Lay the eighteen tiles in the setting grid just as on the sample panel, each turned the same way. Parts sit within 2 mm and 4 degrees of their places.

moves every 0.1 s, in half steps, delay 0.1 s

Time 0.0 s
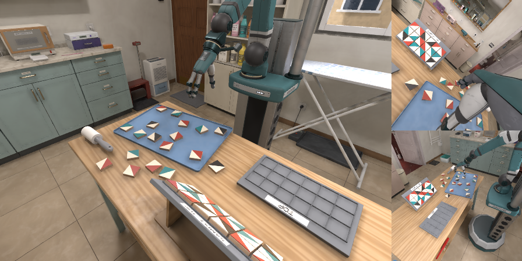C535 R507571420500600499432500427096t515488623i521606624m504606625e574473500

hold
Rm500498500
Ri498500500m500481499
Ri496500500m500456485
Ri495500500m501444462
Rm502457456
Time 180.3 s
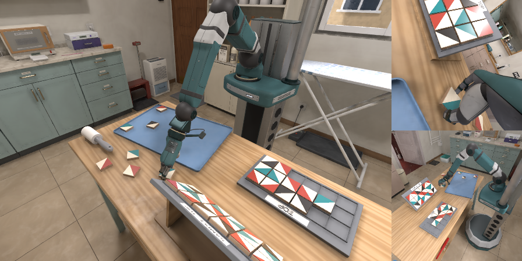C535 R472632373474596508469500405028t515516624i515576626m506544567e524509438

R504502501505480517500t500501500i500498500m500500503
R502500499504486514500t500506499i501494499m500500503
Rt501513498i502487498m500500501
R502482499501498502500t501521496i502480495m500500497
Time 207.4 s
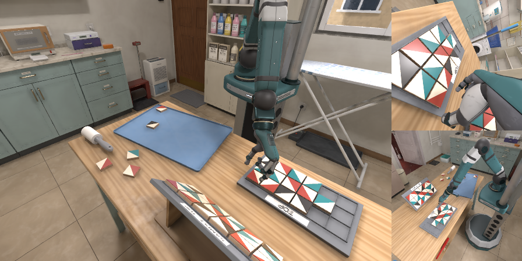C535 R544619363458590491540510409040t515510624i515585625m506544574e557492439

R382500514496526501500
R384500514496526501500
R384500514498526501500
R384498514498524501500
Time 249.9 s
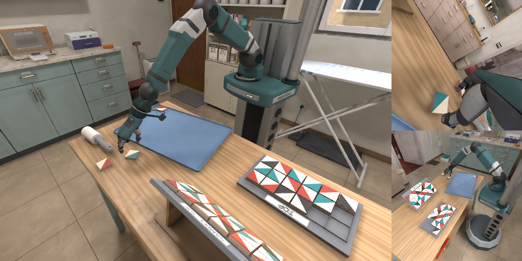C535 R432622399479597515441500419040t515509625i515585626m506543574e509509453

R502498499512472522500
R502498499512474524500
R502500501510474524500
R501502502509476527500
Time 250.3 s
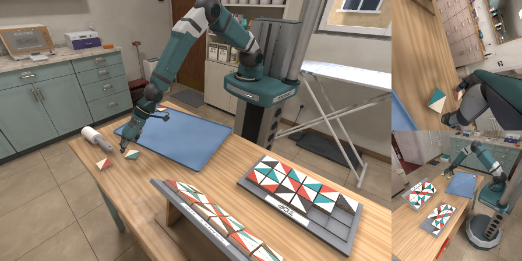C535 R431621399460590518459500409040t515509625i515585626m506543574e510508453

R499502504510478529500
R499502504509480527500
R501502502505488517500
hold
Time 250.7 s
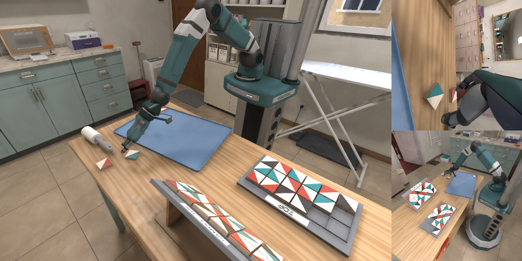C535 R431621399439578515476500403040t515509625i515585626m506543574e511508452

hold
hold
hold
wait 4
R508520498500498500500
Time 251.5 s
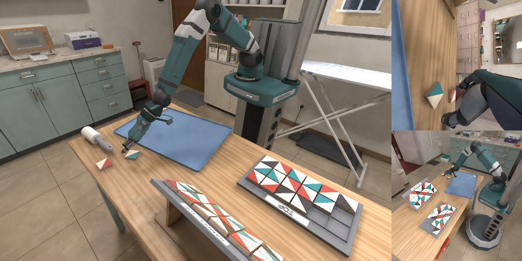C535 R431621399438577515476500403040t515509625i515585626m506543574e511508452

R515540496
R514552496501498502500
R508550498t500499500
R504532499t500508500i501492500m500500499
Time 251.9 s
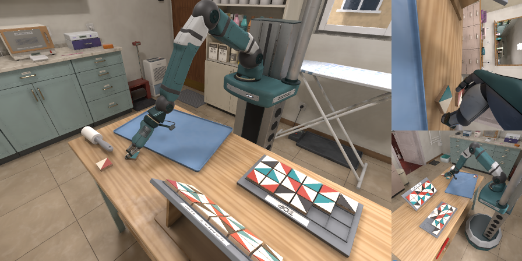C535 R433629399437576514478500403040t515509625i515585626m506543574e509512450

R502512499500500500500t500504500i500496500m500500501
R502502499501498502500i500496500
Rt500503500i500497500m500500501
hold
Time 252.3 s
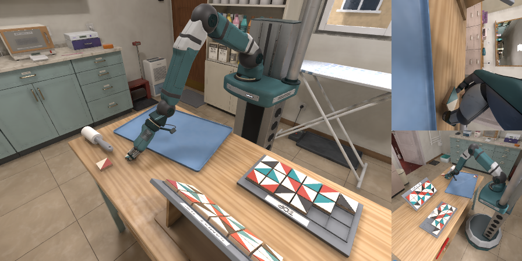C535 R433632399436576514479500402033t515513625i515580626m506543575e508515449

Rt500503500
Rt501509499i501489499m500500498
Rt501515498i502483497m500500497
R498500501499500498500t501513498i501486497m500500497
R498498501497508488500t500510498i500489498m500500497
R496498501494516479500t500508499i500493499m500500497
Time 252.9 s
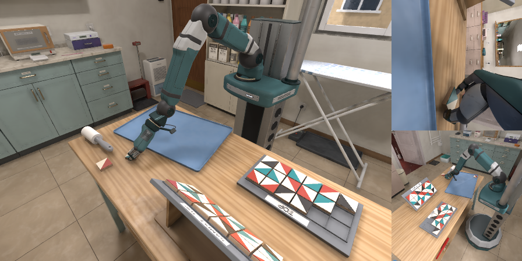C535 R433632399437576514478500402027t515517625i516574625m506543572e508515449

R494496500493520473500t500506499i500495499m500500497
R494496500491522473500t500505500i501496500m500500497
R496496499489524474500t501504500i501496500
R496498499489526474500t501503500i501497500
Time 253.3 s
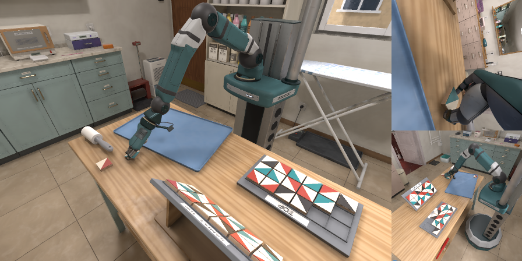C535 R433632399453587517465500406028t515516624i515575625m506544569e507515449

R496498499490526476500t500502500m500500501
R496498501491524480500t500504499i500495499m500500503
R496498501493516487500t500510499i500490499m500500502
R500492500t501517497i501484497m500500499
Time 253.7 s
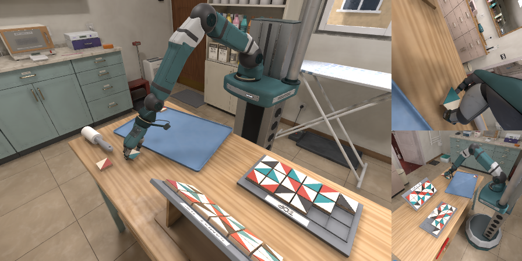C535 R433632399472594517448500414029t515516625i515575626m506543569e507515450

R506468498500500500500t501522496i502480496m500500497
R517442494502496499500t501519496i502482496m500500497
R547442482502492499500t501515498i503484497m500500497
R575458472502486499500t500513498i502487497m500500497
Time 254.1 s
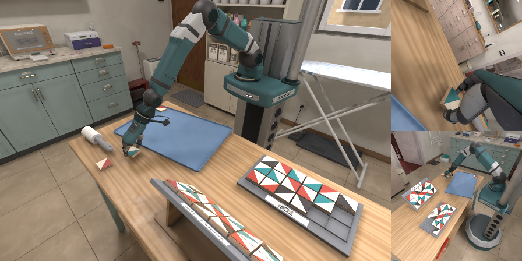C535 R434626398474595517447501415027t515517624i514575626m506544567e509511451

R594478463502482499500t500511499i502488498
R600490462502482499500t501510498i501490498m500501498
R601498461503482497500
R601500459503480497500t501511498i501489498m500501499
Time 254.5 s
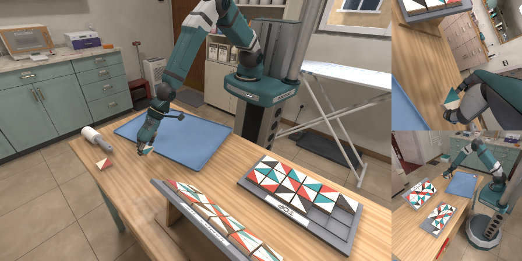C535 R452620391473595515457501410028t515517624i515575625m506544564e519502450

R601500459502480499500t500514498i501487498
R603500461502480499500t500516498i501484497
R603500459503478497500t501517497
R603500459503478497500
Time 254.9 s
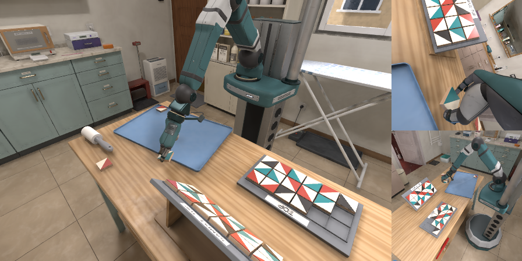C535 R473620383471595512471503404028t515517624i515575625m506545563e528498447

R603500459502478499500t501514498i502485497
R603500461502476499500t501513498i502486498
R605500460502476499500t501512498i502487498
R605500460502476499500i501488498
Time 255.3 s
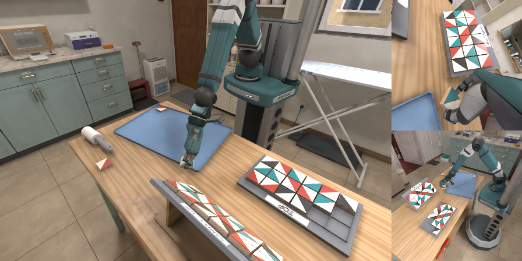C535 R497620373469595509490506401028t515517624i515575625m506545563e539496442

R603500459502478499500t500511499
R603500459504478499500
R605500460504476499500i501489498
R605498460502476499500t500511498
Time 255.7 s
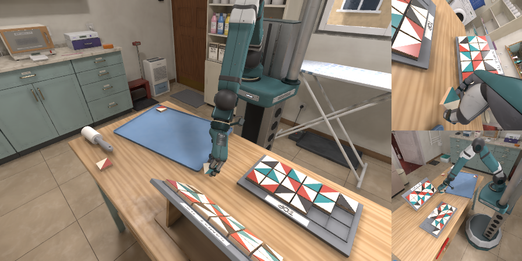C535 R515620366469595506505508400028t515517624i515575625m506545563e546495439

R605498460502476499500t500510498i501490498
R606500462502476499500
R606500462502478499500t501511499
R606500462502478499500t501514498i502487498
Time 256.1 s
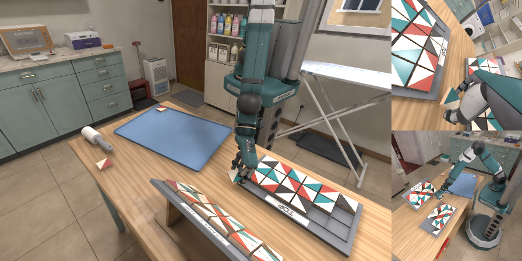C535 R539620357468595501525510404028t515516624i514575625m506545563e557496435

R606500462502478499500t501517497i502485497
R604500462502478499500
R604498462502478499500t501516497
R604500462500478500500
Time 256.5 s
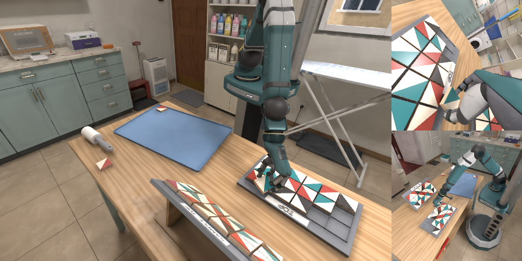C535 R558620349468595498538512408028t515517624i515575625m506545563e564499432

R606498462500478500500t500514498
R606500462502480499500
R604500462502480499500
R604500462502482501500i502486498
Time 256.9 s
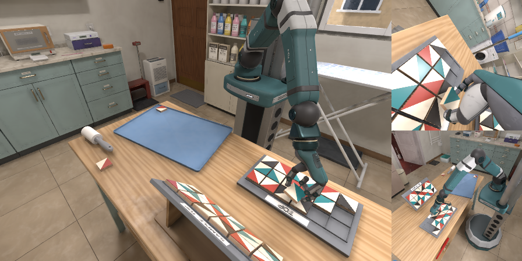C535 R580620341467594495552513416028t515517624i515575625m506545563e573503428

R602500465501482502500
R601502465500482500500
R587512469500486500500t501513498i501487497
R566518476500490500500i501488498
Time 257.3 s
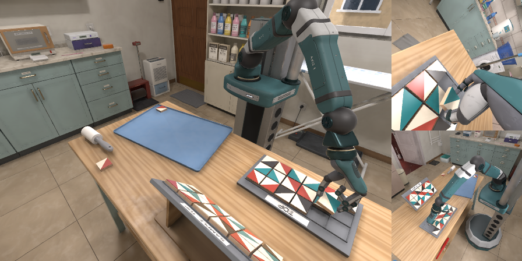C535 R601620332467594491563515424028t514517624i515575626m506545563e582510424

R538514488500494500500t501511499
Rt501512498
hold
hold
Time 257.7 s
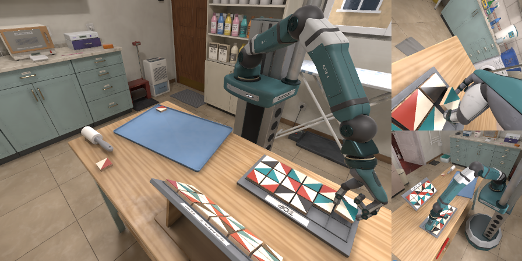C535 R610623329467594490567516427028t515517624i515575625m506545563e586516421

hold
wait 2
R500502500
R499506498
R499512498
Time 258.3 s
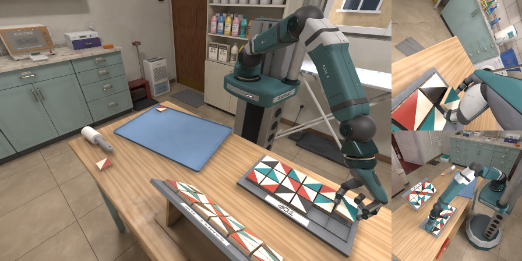C535 R610623329468594490567515427028t515517624i515575625m506545563e586516421

R500514500
R501514502
R501510502
R500506500
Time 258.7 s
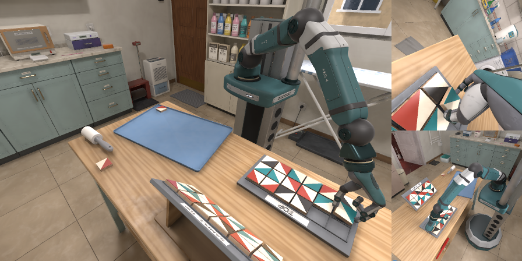C535 R610626329468594490567515427028t515517624i515575625m506545563e586518420

Rt501510499i501490499
R500498500t500503500i500497500
Rt500499500i500501500
R500496500t500497500i500503500
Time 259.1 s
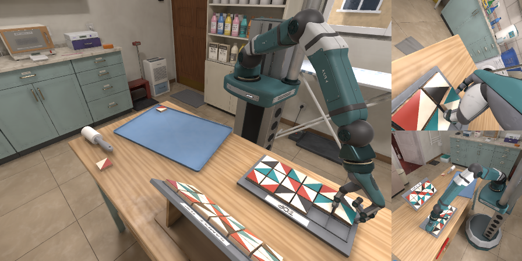C535 R610627329468594490567515427029t515516624i515576626m506545563e586518420

R498494501t500495500i500505500
Rt500493500i500507500m500499505
Rt500496500i500505500m500498507
Rm500498508
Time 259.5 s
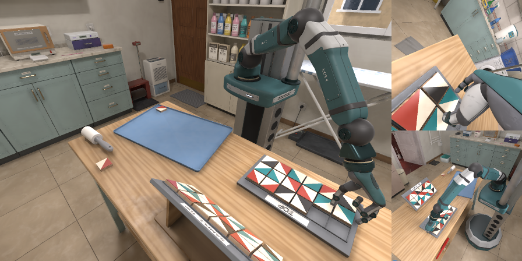C535 R610626329468594490567515427038t514510624i515583626m506543567e586518420

Rm500500506
R499496502t501499500i500501500m500501504
R484476508500502500500
R465456515499508498500
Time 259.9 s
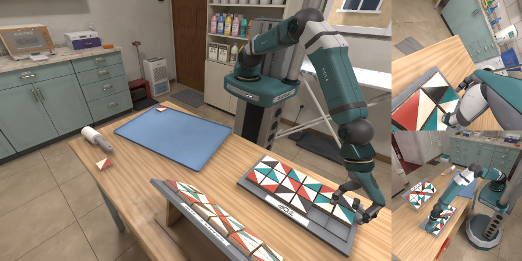C535 R609625329468594490566515427039t515510624i515583626m506543573e586517420

R435460527499514498500m500500501
R410478536501518498500
R397492541501522498500
R395498542499524496500
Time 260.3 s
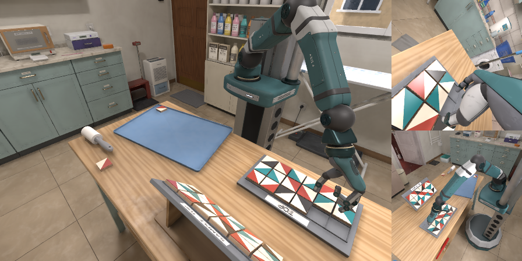C535 R595619336468595494558514420039t515509624i515584626m506544574e580508425

R393500542499524496500
R393500542501524498500
R393498542501524498500
R393498542499524498500
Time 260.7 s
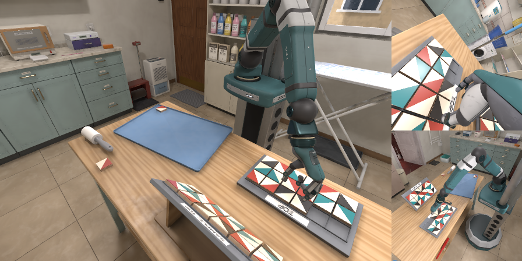C535 R570618346471596499542512410039t515509624i515584626m506544574e568499431

R391500543499526498500
R391500543499526498500
R391500543499528498500
R391500543499528498500
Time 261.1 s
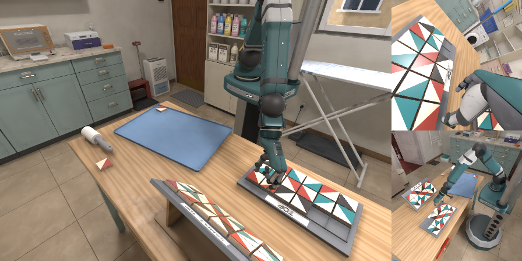C535 R551618354473596503526510404039t515509624i515584626m506544574e561496435

R391498543499528498500
R391500543499528498500
R392500545498528499500
R389500543498530499500
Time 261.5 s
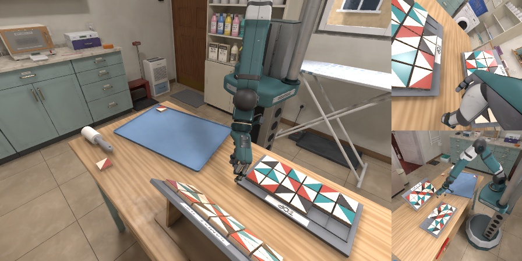C535 R530619364476597508506509401039t515509624i515584626m506544574e552494439

R390498545498530499500
R390500545498528499500
R389500541498528499500
R388500538498528499500
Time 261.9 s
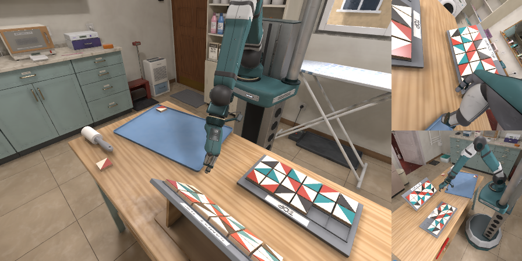C535 R507619373480597510484507401039t515509624i515584626m506544574e543493443

R386500530498528499500
R386500524498526499500
R385500518498524499500
R384498514498524499500
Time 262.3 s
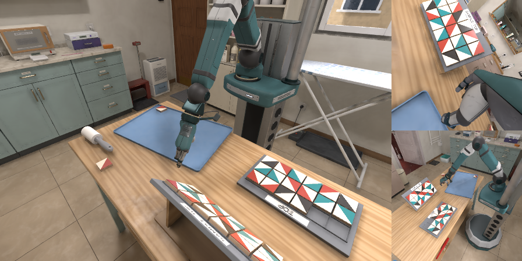C535 R484619379484598512465506407039t515509624i515584626m506544574e533496445

R384500514498522499500
R384500514496522501500
R386500513496520501500
R386500513496520501500
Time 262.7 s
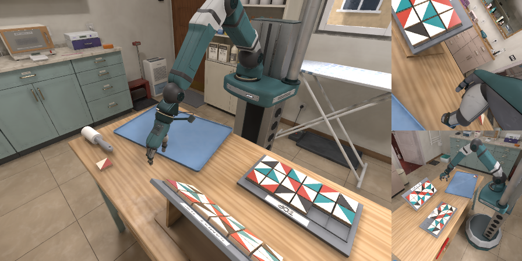C535 R457618381487598513448504415039t515509624i515584626m506544574e520504446

R386500513496520501500
R388500513496518501500
R388500513496518501500
R388500513496518501500
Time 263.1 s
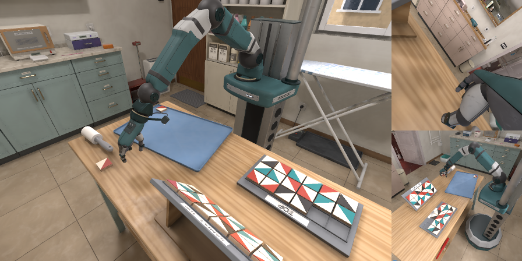C535 R434619384490599512437503423039t515509624i515584626m506544574e510514447

R388500513496516501500
R389502510496516501500
R403508509496514501500
R422514508496510501500
